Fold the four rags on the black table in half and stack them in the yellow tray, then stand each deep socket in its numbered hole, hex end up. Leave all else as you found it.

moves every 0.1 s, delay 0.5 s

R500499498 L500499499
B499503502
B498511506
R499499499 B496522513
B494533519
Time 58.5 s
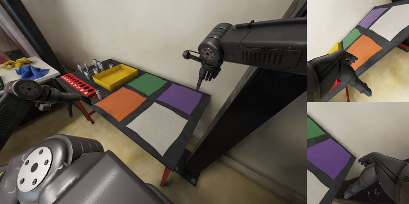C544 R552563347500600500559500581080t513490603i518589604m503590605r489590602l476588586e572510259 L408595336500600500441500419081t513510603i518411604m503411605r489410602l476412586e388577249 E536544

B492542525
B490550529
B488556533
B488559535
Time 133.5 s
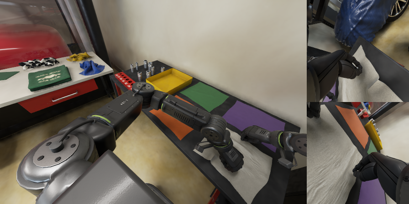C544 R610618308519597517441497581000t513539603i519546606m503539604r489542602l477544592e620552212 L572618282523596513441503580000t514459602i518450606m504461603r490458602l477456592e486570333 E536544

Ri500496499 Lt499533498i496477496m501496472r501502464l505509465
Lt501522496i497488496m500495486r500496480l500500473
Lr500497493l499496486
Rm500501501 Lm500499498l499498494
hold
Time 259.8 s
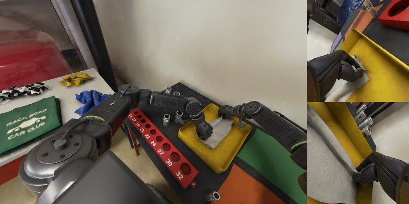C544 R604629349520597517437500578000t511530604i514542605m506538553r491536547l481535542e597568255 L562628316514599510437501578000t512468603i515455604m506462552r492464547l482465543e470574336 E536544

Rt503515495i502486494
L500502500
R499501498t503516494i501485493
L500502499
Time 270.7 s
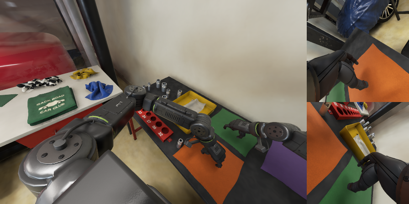C544 R605626320520597517437500578037t513505604i512573605m506537562r491534555l482533550e617560226 L563627287514598511437500577037t512495605i513427605m505464562r492466555l482468550e478576334 E536544

R502530472 L501529471
R501528479e500509490 L501529478
R501524485 L500525484
R500519489 L500519489
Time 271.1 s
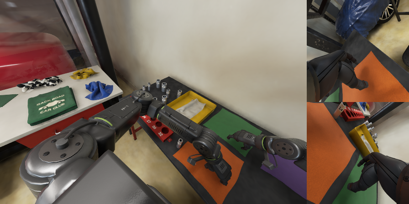C544 R606632308520597517437500578037t513505604i512573605m506537562r491534555l482533550e619561215 L564632274514598511437500577037t512495605i513427605m505464562r492466555l482468550e484580331 E536544

hold
R499506496 L499505497
hold
hold
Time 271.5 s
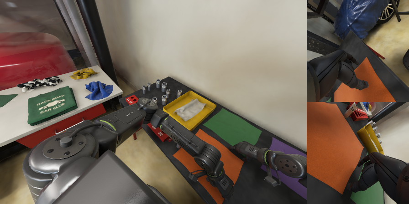C544 R607641298520597517437499578037t513505604i512573605m506537562r491534555l482533550e620565208 L564641264514598511437500577037t512495605i513427605m505464562r492466555l482468550e489587326 E536544

hold
hold
hold
hold
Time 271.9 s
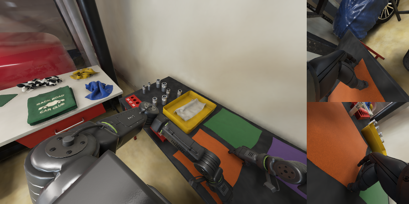C544 R607645296520597517437499578037t513505604i512573605m506537562r491534555l482533550e619566207 L565645261514598511437500577037t512495605i513427605m505464562r492466555l482468550e489590323 E536544

L498500500
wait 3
R499500500 L499501500
R499501500
R499502501 L499502501
R499503501 L499502501
R499503500 L499503501
R499503500
R500502500 L499503500
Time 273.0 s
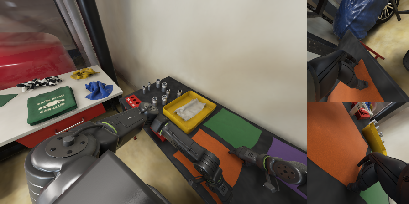C544 R607645295520597517437499578037t513505604i512573605m506537562r491534555l482533550e619566207 L565645261514598511437501577037t512495605i513427605m505464562r492466555l482468550e489591323 E536544

R500503500
L500502500
hold
R500502500 L500501500i500499500
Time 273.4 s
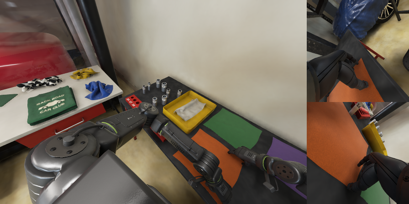C544 R607646296520597517437499578037t513505604i512573605m506537562r491534555l482533550e619567208 L565646262514598511437501578037t512495605i513427605m505464562r492466555l482468550e489591323 E536544

Lt501500500
hold
hold
Rt500504500i500496500 Lt500498500i500502500
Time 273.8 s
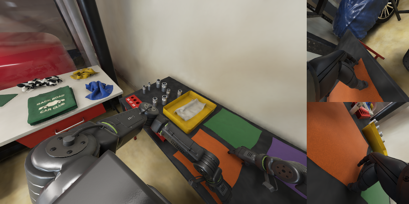C544 R608647296520597517437500578037t513505604i512573605m506537562r491534555l482533550e620567208 L565646262514598511437500577037t512495605i512427605m505464562r492466555l482468550e490591323 E536544

Rt500510500i501490500m500500498r500500499l500500499 Lt501492500i501508500m500500499r500500499
Rt500516499i501484499m500500497r500500498l500500498 L499502500t501486499i501514499m500500497r500500497l501500498
Rt500517499i501485499 Lt501483499i501516499
R499502499t501516498i501485498m500500497r500500498l501500498 Lt501483498i501515498m500500497
Rt501510499i501491499m500500497r500500498l501500498 L499502500t501488499i501509499m500500497r500500498l501500498
Rt501505499i501494499m500500498 Li501504499m500500498l500500499
Rt500497501i500501501m500500501r500500501l500500501 Lt501498500i500497501m500500501r500500501l500500501
Rt500491501i500507501m500499504 Lt501503500i499491501m500500504r500500503
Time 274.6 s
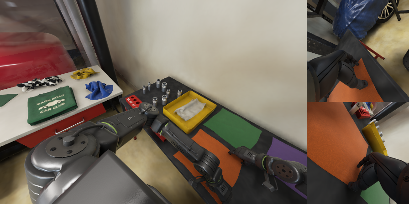C544 R608646296520597517437500578027t512511604i513566605m506537560r492534554l482533549e620567208 L565646262514598511437500577030t512491604i513434605m505463560r492466554l482468549e490591323 E536544

Rt500489502i500508501m499500505r500500504 Lt501505500i499490501m500500505
R500502499t500489501i500509500r500500502l500500502 Li499489501l500500501
Rt500491501i500509501r500500502 Lt501505501i499489501r500500501l500500501
Rt501491500i500508500 Li500489501l500500501
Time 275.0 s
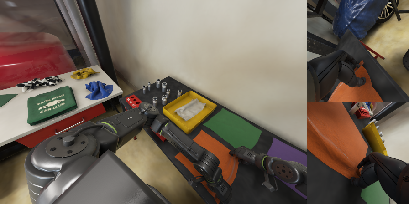C544 R607646296520597517437499578014t513522603i513559604m506537557r492534552l483533547e620567208 L565646262514598511437500577018t512484604i514443604m505463557r492466552l483468547e490591323 E536544

Rt501490500 Lt502505501i500489501l500500501
Rt501492500 Li500491500
Ri500505500 Lt502506500
Rt501503500i500498500 Lt502500500i500498500
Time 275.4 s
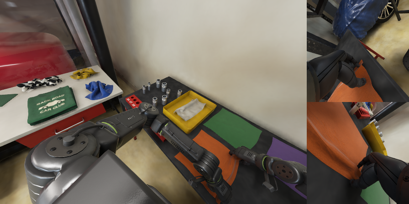C544 R607646296520597517437499578022t512516604i513565605m505537562r492534555l482533549e620567208 L565646262514598511437501578023t512486604i513438605m505464562r492466555l482468549e490591323 E536544

R500503499t501510500i500491500m501500498r500500499l500500499 Lt502492499i501510499m500500499r500500499l500499500
Rt501516498i501484498m501500497r500500497l501500498 Lt501486498i501517498m500500497r500500498l501499498
Rt502518498i502483498 Lt502483497i502519497r500500497
R499502500t502517497i502486497m500500497l501500498 Lt502484497i501515498m500500497
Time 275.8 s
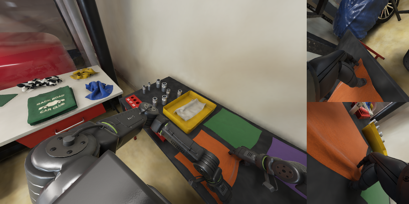C544 R608646296520597517437499578030t512510604i513568605m505537563r492534556l482533550e620567208 L565646262514598511437501578028t512487605i513430606m505464562r492466555l482468550e490591323 E536544

R499502499t502511498i501490498m500500497r500500498l500500498 Lt502489498m500500497r500500498l500500498
Rt501504500i501492499r500500498 Li500503500r500500498l500500498
R500502498t500499501i500497500m500500497r500500498l500500498 L500502499t500498501i500501501m500500497r500500498
Rt499497502i500498501r500500498 Lt500502501i500499501r500500498l500500498
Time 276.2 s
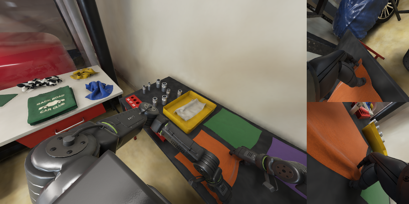C544 R608646296520597517437499578021t511516604i513561605m506537560r492534554l482533549e620567208 L565646262514598511437500578020t512483604i513438605m505463561r492466554l482467549e490591323 E536544

R500503499i500499500r500501498l500501499 Lt500502501i500498501r500499499l500499499
Rt500496501m500500501r500501499 Lt500502501
Rt500497501i500499500m500500502r500501501l500501501 Li499497501m500500502r499499501l500500501
Rt500496501l500500501 Lt499503501
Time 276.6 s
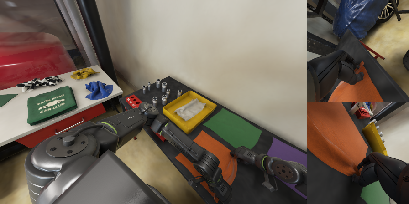C544 R607647296520597517437499578005t513529602i513555604m506537557r492534551l482533546e619567208 L565647262514598511437501578003t513471602i514448603m505463557r492467551l482467546e489591323 E536544

R500502499t500494501i500501501m500500502r500500502l500499503 Lt499506501i499495501r500500502l500501502
Rt500492501i500504501l500499503 Lt499509502i499493502m500500502r500501503l500501503
Rt500491501m500500502r500500502l500499503 Lt500510502r500502503l500501503
R500503499t500492501i500505501 Lt500511502i499491502m500500502r500501502l500500503
R500503499t500493501i500505501m500500502r500500502 Lt500511502i499490502m500500502r500500502
Ri500506501l501500501 L499502501t500512502i499489502
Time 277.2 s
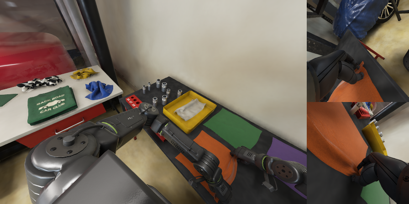C544 R608647296520597517437499578005t513528603i513555604m506537557r492535550l482534546e620567208 L565647262514598511437501577003t513471603i513448604m505464556r492466550l482466546e490591323 E536544

Rt501494501i500507501m499500502r500500502 Lt500512501i499488501m500500502
Rt501493501 Lt500512501i499488501m500500502
Ri500508501m500500502r500499501
R499502499t501500500i500501500 Lt501503501i500496501
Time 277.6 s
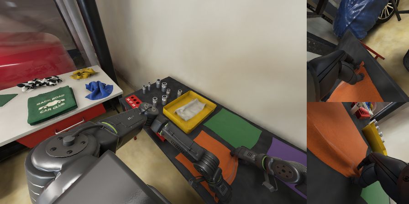C544 R608646296520597517437499578011t512522604i513556605m506537559r492535553l482532549e620567208 L565646262514598511437501578006t513474603i513447604m505464559r492467554l482467549e490591323 E536544

Rt501507499i501494499m500500499r500500499l500501499 L499502500t501493499i501506499r500499499l501500499
Rt501513497i501488497m500500497r500500497l500500498 Lt502486497i502513497m500500498r500500498l501500498
R499503499t502514497i502487497 Lt502483496i502515496m500500497r500500497
Rm500500497l501500498 Ll500500498
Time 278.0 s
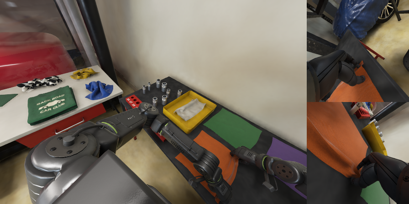C544 R608646296520597517437499578013t512521604i513557605m505537561r492535555l482532550e620567208 L565646262514598511437501578016t512481604i513441605m506464561r492467555l482467550e490591324 E536544

R500502498t500506499i501490498m500500497r500500498l501500498 Lt502490497i501507498m500500497r500500498l500500498
Rr500500498 L500501499m500500497r500500498
Rt500501500i501494498m500500497r500500498l500500498 Lt501494499i500505499r500500498l501500498
R501503499t500499501i501495499r500500498l500500498 L500501500t500497500i500503500m500500497r500500498
Rt500498501i501497499m500500498r500500498 L500502500t500498500i500501500r500500498l500500498
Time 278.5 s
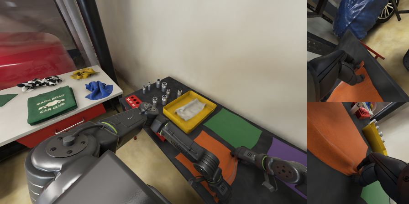C544 R607647296520597517437499578001t513531602i513552604m505537559r492534553l482533548e620567208 L565646262514598511437501577004t512474603i514450603m506464560r492467553l482467549e490591323 E536544

Rt500496501i500499500m500501499r499501499l500501499 Lt500500501i500500501m500500498r500499498
Rt500497501i500500501m500500501 Lt500501501i499498501m500499499l500499499
Rt500497501i500501501l500501500 L500502500t500502501m500499500r500499500
Rt499496501i499502501m500499503r500500503l500500502 Lt500504502i499496502m500500502r500500502l500500501
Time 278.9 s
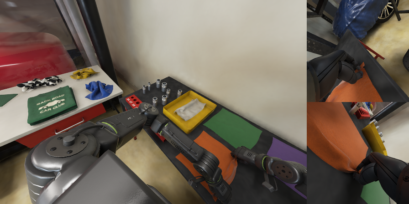C544 R607647296520597517437499578000t513534602i513549604m505537556r492534551l483533546e620567208 L565647262514598511437501577000t513467601i515454602m506464557r492467551l482467546e490591323 E536544

Rt499495501i499504501m500500506l500499503 Lt500507502i499494502m500500506r500500505l500501505
Ri499505501 Li499493502m500500505
R501503499t500495501r500500502 Lt500509502i499492502
Rt500495502i499506502m500500502l500500501 Lt499510502i498491502m499500502r500500502
Rt500494502i499506502m500500502r500500502l500500501 Lt499511502i498490502l500500501
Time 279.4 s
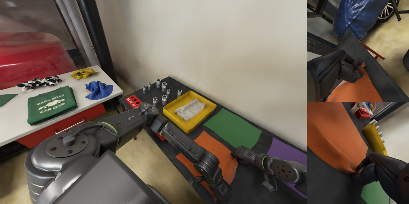C544 R608647297520597517437499578000t513530603i514549604m505537555r491535549l482534545e620567208 L565647262514598511437501577000t513467602i514453603m506463554r492466549l482466544e490591323 E536544

Rt500493502i499507502l500500501 Lt499512502i498489502m500500502r500500502
Ri499508502r500500502l500500501 Lt499512502i498489502m500500502
Rt501492502l501500501
R500503499t500492502i498509502l501500501 Lt500511502i498490502
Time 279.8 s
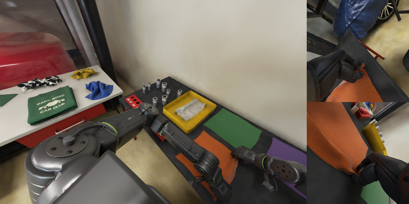C544 R608647296520597517437499578002t513529603i513550604m506537561r492534553l482533548e620567208 L565647262514598511437501578000t513469603i514452604m506463559r492466553l482467549e490591323 E536544

Rt500492502 L499502501t501499500i500499500
Rt501492501i499510501 Lt501492498i501507498m500500498r500500498l500500498
Rt501491501 Lt502486496i502512496m500500497l501500498
R500502499i499509501 Lr500500497
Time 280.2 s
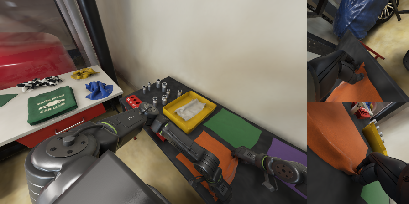C544 R608646296520597517437499578003t512528604i513550605m506537562r492534555l482533549e620567208 L565646262514598511437501578005t512474604i513448604m505463562r492466555l482467550e490591323 E536544

R500502499 Lt501491497i501507498m500500497l501499498
Lt501495499i500503500m500500497r500500498
Rt501500500i500501500 L500502500t501498500i500500501r499500498l500500498
Rt501508498i501493498m500500498r500500499l500500499 L500502500t501500501i500499501m500500497r499500498l500500498
Rt502515496i502487496m500500497r500500497l500500498 Lr500500498
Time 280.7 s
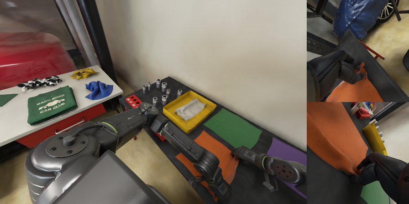C544 R608646296520597517437499578005t512527604i513553605m506537563r492534555l482533550e620567208 L565646262514598511437501578003t512472603i513450604m505463561r492466555l482467549e490591323 E536544

R499503500t502516495i502485495 Lt501496500i500501500r500499499l500499499
Rm500500497l501500498 Lt501491497i501506498r500499499
Ri501494498m500500497r500500498l501501498 L499502500t501489496i501509497m500499499r500499498l500499499
Rr500500498 Lt501488496m500499498l500499498
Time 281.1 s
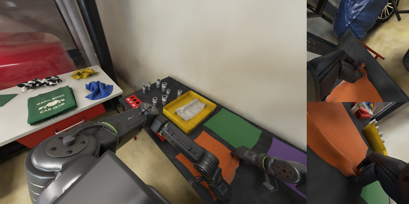C544 R608646296520597517437499578010t512523605i513555605m506537563r492534555l482533550e620567208 L565647262514598511437501578000t512468603i514454603m505463557r492466552l483466547e490591323 E536544

Rt502508498i501494498m500500497r500500498l500500498 L499501500
R500502500i501493498r500500498l500500498 Li502509496r500499499
Rt501509498m500500497r500500498 Li502510496m500500499
Rr500500498l500501498 L500502500t502488496r499499499
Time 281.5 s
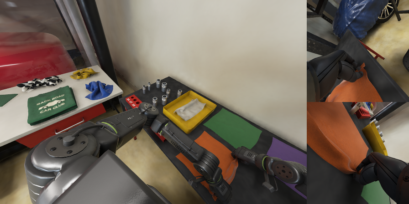C544 R608647296520597517437500578000t512532602i514546603m506537558r492534552l483533547e620567208 L565646262514598511437501577000t513468603i514455604m505463555r492465549l482465545e490591323 E536544

Rt501510497i501492497m500500498r500501498
R499502500m500501498
Ri502491497l500501499
Rr499501499 L499502500
Rt502510496
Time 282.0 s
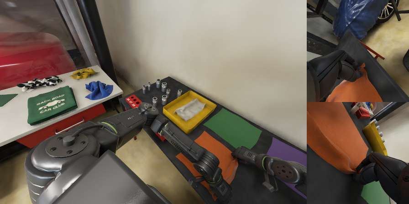C544 R607647296520597517437499578000t512533603i514546603m506537555r492534550l482533545e620567208 L565646262514598511437501578000t513467603i514455604m505462553r492464548l482465543e490591323 E536544

Rt501511496
Ri501491496
Rt501511496
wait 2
R499498500 L499497501
R499493500 L499492501
R499484501 L498485501
R498475502t501509497i501493497 L497477501
R496467502t501504499i500497499 L497469501t501488495
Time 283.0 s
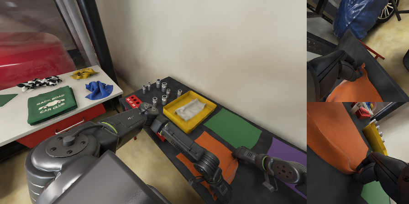C544 R607647296520597517437499578000t512533603i514546603m506538553r491536547l482535543e620567208 L565646262514598511437501577000t513467604i514454604m505462553r491464547l482465543e490591323 E536544

R496463503t501503500i500498500m500500501l500500501 L497463502i501511495
R496460503r500500501e502482498 L496460503
R496459504499500500500t501503499 L496459504
R495458504t501504499i501496499m500500501 L495459504i502511496
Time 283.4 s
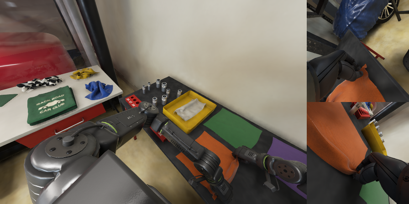C544 R607644296520597517437500578000t512533603i514546604m506538553r491536547l482535543e619566207 L564644262514598511437500577000t513467604i514454604m505462553r491464547l482465543e489590323 E536544

R494458505l501499501 L495459504
R494458505 L495459505
R494458505 L495459505499500501500
R494458505i500496499 L494458505t502487495
